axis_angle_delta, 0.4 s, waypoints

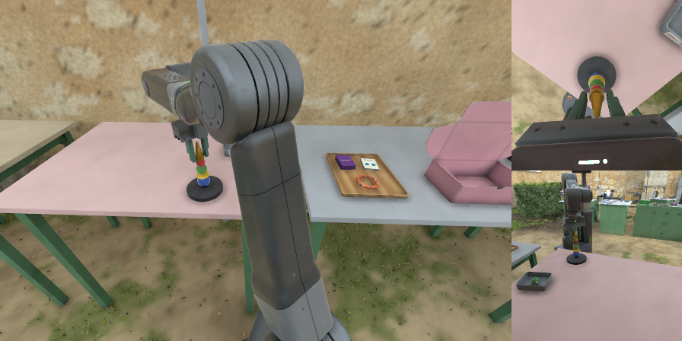R 377 424 141, 0 0 -100, 92 -38 0, 35. Base. Camera -89 36 510, 74 31 -59, 39 -92 0

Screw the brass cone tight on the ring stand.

position: 0.0 0.0 -0.1; rotation: 0.00 -0.01 1.00 47.4
base: 0.0 0.0 0.0
